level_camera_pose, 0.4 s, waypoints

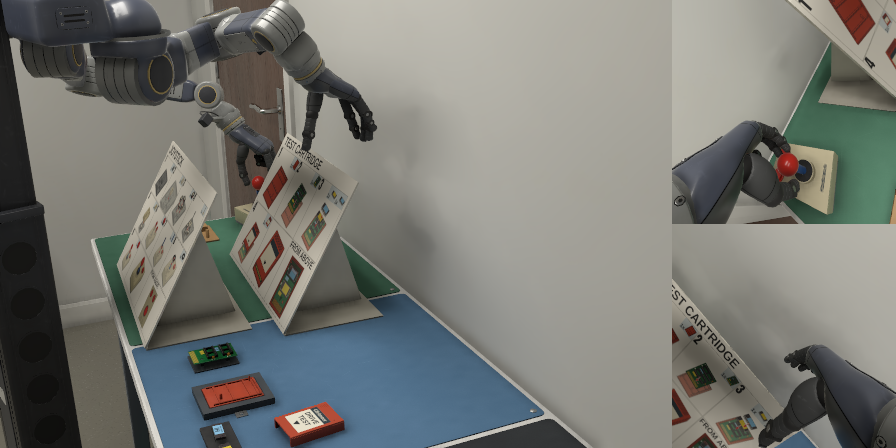R -17 343 1421, 0 100 0, 80 0 60, 96, tips 15 -12 123, 21 106 124, 4 106 125, -13 107 122, -28 104 102. L -211 555 1893, 0 100 1, -97 0 24, 41, tips 15 -19 124, 24 -75 125, 6 -75 125, -10 -40 64, -22 -40 58. Base. Camera 666, -1 34 94, 100 4 0
R496586605500600500580500560096t500500500i500500500m500500500r500500500l500500500 L447639723500600501403500524041t500500500i500500500m500500500r500500500l500500500 B500500500

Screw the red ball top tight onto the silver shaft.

L447639723501600500408500461041i500501500m500499500r500500501l500501501
